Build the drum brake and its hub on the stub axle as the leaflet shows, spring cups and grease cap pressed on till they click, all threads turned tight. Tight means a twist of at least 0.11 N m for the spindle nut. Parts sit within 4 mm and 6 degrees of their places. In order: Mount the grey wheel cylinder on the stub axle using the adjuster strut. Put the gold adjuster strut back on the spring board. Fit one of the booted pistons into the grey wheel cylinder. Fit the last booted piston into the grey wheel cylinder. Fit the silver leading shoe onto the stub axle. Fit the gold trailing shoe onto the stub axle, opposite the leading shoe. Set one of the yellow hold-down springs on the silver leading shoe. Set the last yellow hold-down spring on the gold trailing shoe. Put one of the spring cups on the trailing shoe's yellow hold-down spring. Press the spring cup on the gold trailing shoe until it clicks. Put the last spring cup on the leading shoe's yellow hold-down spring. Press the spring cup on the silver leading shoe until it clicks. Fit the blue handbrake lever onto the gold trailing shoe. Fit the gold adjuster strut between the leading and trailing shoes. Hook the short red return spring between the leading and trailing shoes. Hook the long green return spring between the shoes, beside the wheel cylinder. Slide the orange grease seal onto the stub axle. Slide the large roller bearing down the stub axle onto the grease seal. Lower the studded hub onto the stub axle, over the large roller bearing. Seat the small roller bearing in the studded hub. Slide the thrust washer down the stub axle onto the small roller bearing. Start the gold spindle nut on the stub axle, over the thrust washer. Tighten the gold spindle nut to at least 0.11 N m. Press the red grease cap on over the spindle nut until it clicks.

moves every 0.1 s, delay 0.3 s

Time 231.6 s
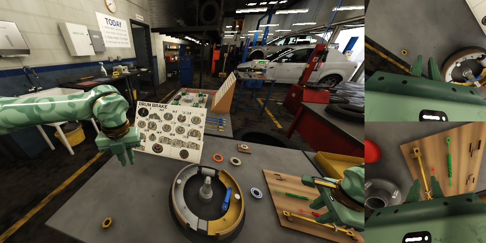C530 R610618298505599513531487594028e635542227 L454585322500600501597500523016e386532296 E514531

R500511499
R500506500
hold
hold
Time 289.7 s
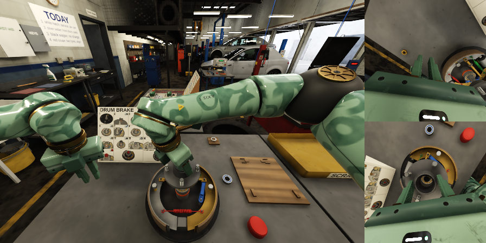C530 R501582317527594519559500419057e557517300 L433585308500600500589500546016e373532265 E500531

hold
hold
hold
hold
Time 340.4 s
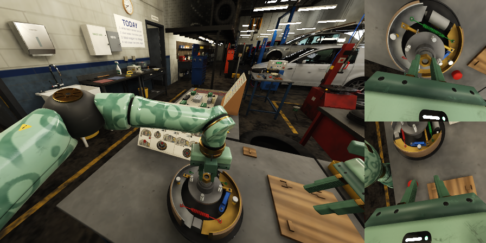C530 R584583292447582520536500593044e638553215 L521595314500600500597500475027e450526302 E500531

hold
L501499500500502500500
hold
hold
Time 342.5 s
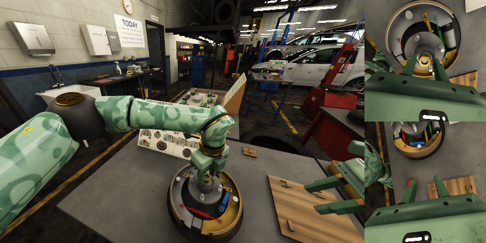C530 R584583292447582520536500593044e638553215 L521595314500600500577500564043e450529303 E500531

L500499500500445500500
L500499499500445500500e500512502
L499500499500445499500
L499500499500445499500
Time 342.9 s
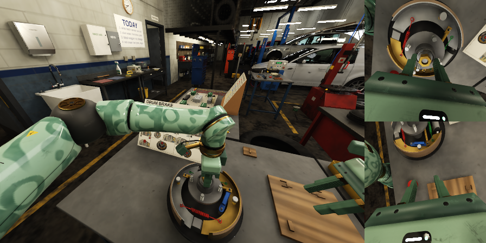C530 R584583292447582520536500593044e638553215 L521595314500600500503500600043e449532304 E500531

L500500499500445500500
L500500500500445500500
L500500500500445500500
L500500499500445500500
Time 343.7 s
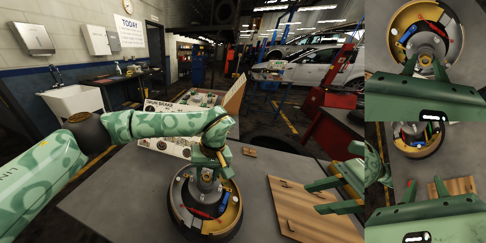C530 R584583292447582520536500593044e638553215 L521595314500600500400500491043e449540305 E500531

L500500500500452500500
L500500499500466500500
L500500499500480500500
hold
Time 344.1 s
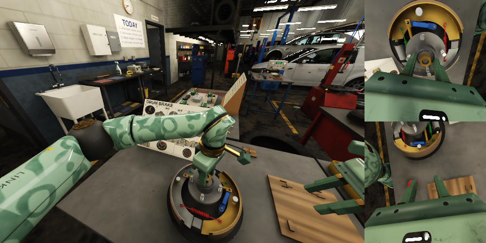C530 R584583292447582520536500593044e638553215 L521595314500600500440500420043e449546305 E500531

hold
hold
L499499499500500500480
hold
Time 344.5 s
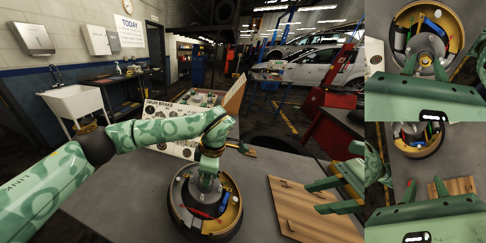C530 R584583292447582520536500593044e638553215 L521595314500600500471500404043e449548305 E500531

L500500500
hold
L500500500500513500500
L500500500500535500494
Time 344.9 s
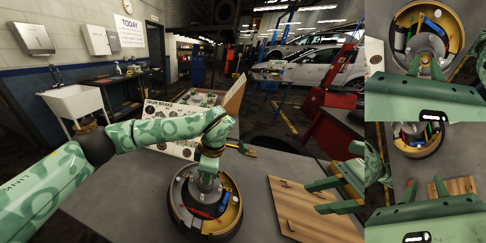C530 R584583292447582520536500593044e638553215 L521595314500600500471500404027e449548305 E500531

L500500500500550500500
L500500500501555500500
L500500500501555500500
L500500500501555501500
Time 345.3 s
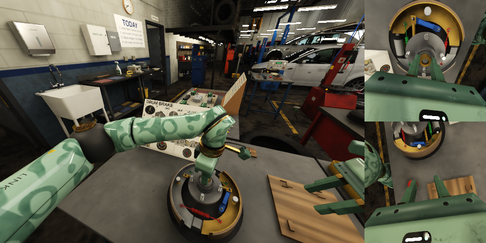C530 R584583292447582520536500593044e638553215 L521595314500600500440500420027e449546305 E500531

L500500500501555500500
L500499501501556500500e499491499
L500499501501555500500
L500499501501555500500
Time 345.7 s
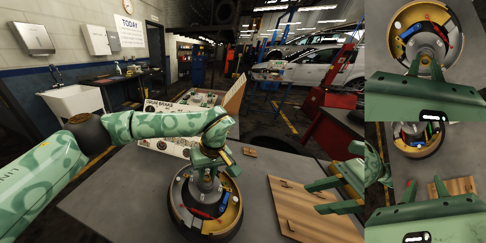C530 R584583292447582520536500593044e638553215 L521595314500600500400500491027e449540305 E500531

L500499501501555500500
L500499501501555500500
L501499501501556500500
L501499501501556500500e502494499
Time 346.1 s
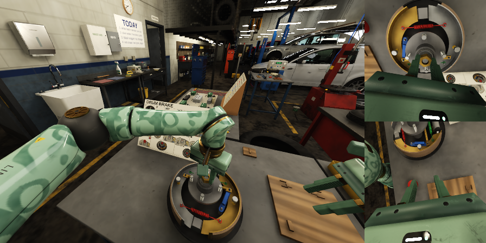C530 R584583293447582520536500593044e638553215 L521595314500600499427501569027e449537304 E500531

L501499501501555500500
L501499501501555500500
L501499501501555500500
L501499501501555500500
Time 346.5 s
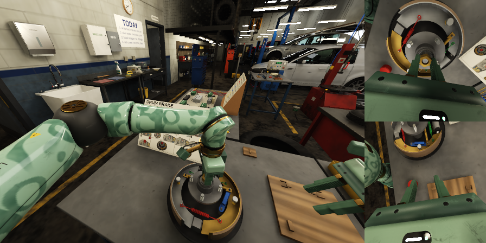C530 R584583293447582520536500593044e638553215 L521595314500600499504501600027e449533304 E500531

L502499500501556500500
L502499500501556500500
L502499500501555499500
L502499500501555499500
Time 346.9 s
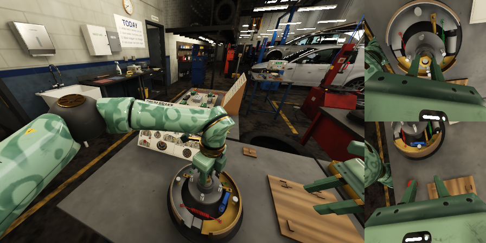C530 R584583293447582520536500593044e638553215 L521595314500600499577501564027e450529303 E500531

L502499500501555500500e500497499
L502499500501556500500
L501499499501548500500
L501499499501534499500
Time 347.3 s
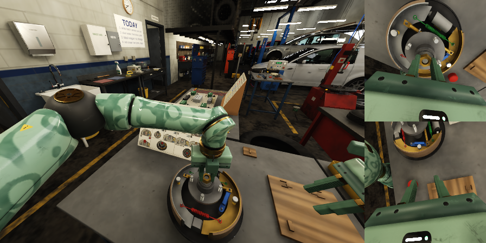C530 R584583292447582520536500593044e638553215 L521596314500600500599500485027e451526302 E500531

L501499499500520499500
L501499499500508500500
hold
hold
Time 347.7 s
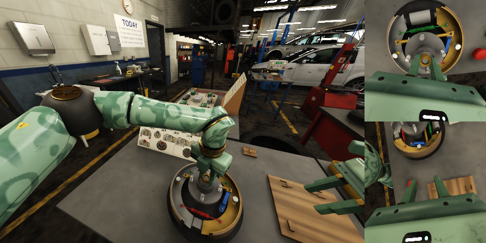C530 R584583292447582520536500593044e638553215 L521595314500600500571500430027e450525302 E500531

L501499499500500500516
hold
hold
L500499500
L500499500500496500500
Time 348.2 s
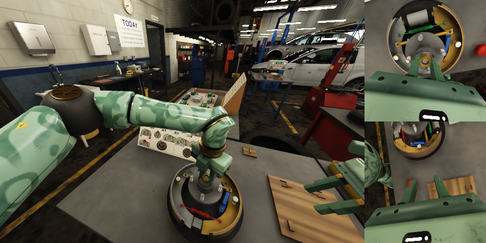C530 R584583292447582520536500593044e638553215 L521595314500600500568500427032e451525302 E500531

L500500500500476500500
L500500500500455499500
L500499500500447499500
L499499500500446500500
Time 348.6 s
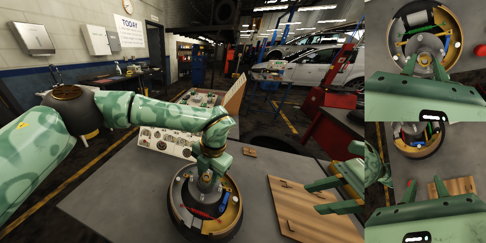C530 R584583292447582520536500593044e638553215 L521595314500600500570500428043e451525302 E500531

L499500500500444500500e497508502
L500500500500444499500
L499500499500444499500
L499500499500446500500
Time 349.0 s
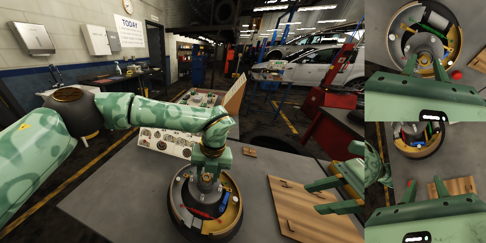C530 R584583292447582520536500593044e638553215 L521595314500600500600500495043e451526302 E500531

L500500500499445500500
L500499500500445499500
L499499500500445500500
L499500499500445500500
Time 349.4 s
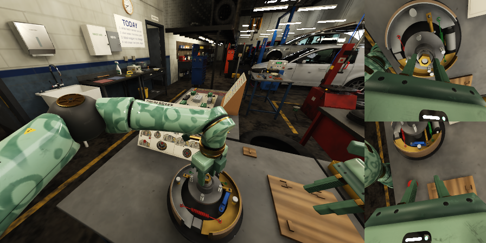C530 R584583292447582520536500593044e638553215 L521595314500600500570500572043e450529303 E500531

L500500499500445499500e497510502
L500500499500445499500
L499500499500445500500
L499500499500446500500
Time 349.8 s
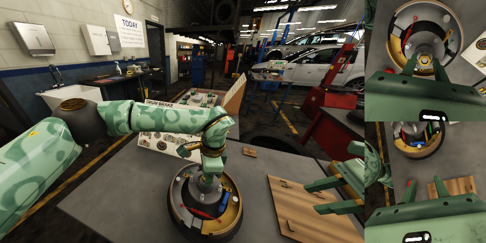C530 R584583292447582520536500593044e638553215 L521595314500600500493500600043e449532304 E500531

L500500499500445500500e498511501
L500500500500445500500
L500500500500445500500
L500500499500445500500
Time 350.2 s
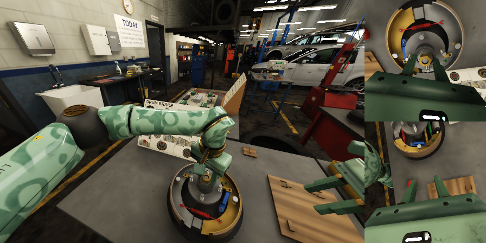C530 R584583292447582520536500593044e638553215 L521595314500600500421500561043e448536304 E500531

L500499499500445499500
L500499499500445499500e500515501
L500500499499445500500
L500500500499447500500
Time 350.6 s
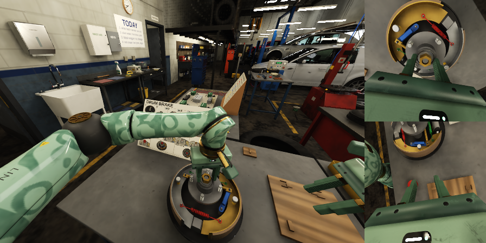C530 R584583292447582520536500593044e638553215 L521595314500600500402500481043e449541305 E500531

L500500500500459500500
L500500499500473500500
L500499499500487500500
hold
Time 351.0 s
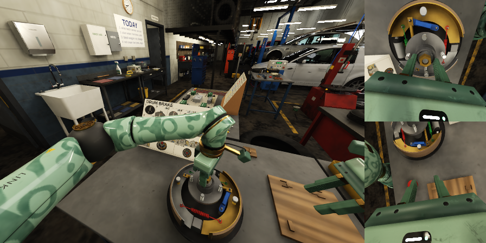C530 R584583292447582520536500593044e638553215 L521595314501600500448500415043e449546305 E500531

hold
L500500500500500500480
hold
hold
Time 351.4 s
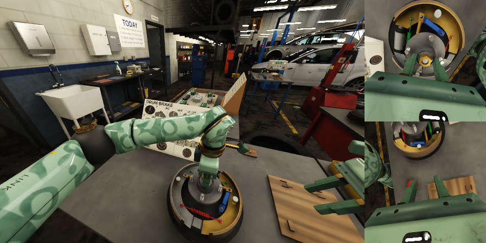C530 R584583292447582520536500593044e638553215 L521595313500600500471500404043e449548305 E500531

hold
L500500500501504500500
L500500500501524500494
L499500500500545500500
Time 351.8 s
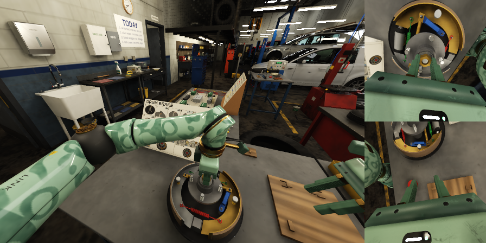C530 R584583292447582520536500593044e638553215 L521595314500600500471500404027e449548305 E500531

L499500500501553500500
L499500500501555500500
L500500500501555501500e500490499
L500500501501556500500
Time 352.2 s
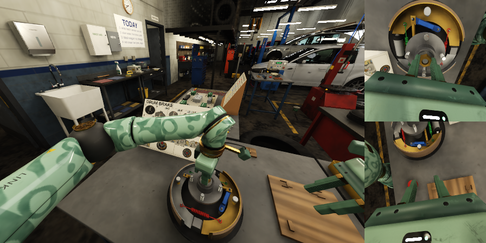C530 R584583292447582520536500593044e638553215 L521595314501600500440500420027e449545305 E500531

L500499501501555500500
L500499501501554500500
L500499501501555500500
L500499501501555500500
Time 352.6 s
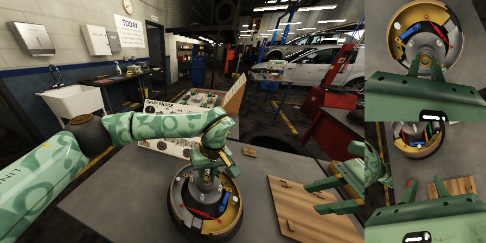C530 R584583293447582520536500593044e638553215 L521596314500600499400500493027e449541305 E500531

L501499501501555500500
L501499501501555500500
L501499501501555500500e501494499
L502499501501556500500
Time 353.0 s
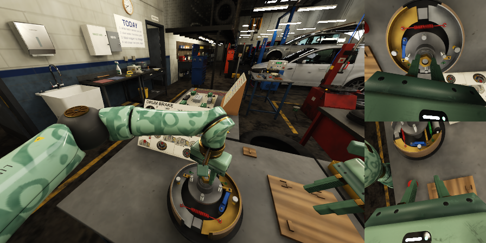C530 R584583293447582520536500593044e638553215 L521596314500600499428500569027e449535304 E500531

L502499501501556500500
L502499501501555500500
L502499500501556500500
L502499500501556500500
